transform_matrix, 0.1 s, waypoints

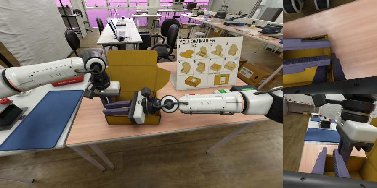R 420 145 890, 12 95 -28, 99 -12 2, 20. L 463 153 825, 1 -1 -100, -1 100 -1, 14. Base. Head 0 44. Camera 149 -1 1242, 72 0 -69, 0 -100 0
right matrix: 0.019 0.992 0.122 0.420 0.279 -0.123 0.952 0.145 0.960 0.016 -0.279 0.890; gripper: 0.020
left matrix: -1.000 -0.008 0.006 0.463 -0.009 1.000 -0.007 0.153 -0.006 -0.007 -1.000 0.825; gripper: 0.014
base: 0.000 0.000 0.000
head: 0.002 0.770

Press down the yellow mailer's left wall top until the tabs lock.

right matrix: 0.061 0.993 0.100 0.418 0.345 -0.115 0.932 0.139 0.937 -0.022 -0.350 0.886
left matrix: -1.000 -0.024 0.005 0.465 -0.024 1.000 -0.008 0.154 -0.005 -0.008 -1.000 0.826; gripper: 0.026
base: 0.000 0.000 -0.001
head: 0.011 0.770
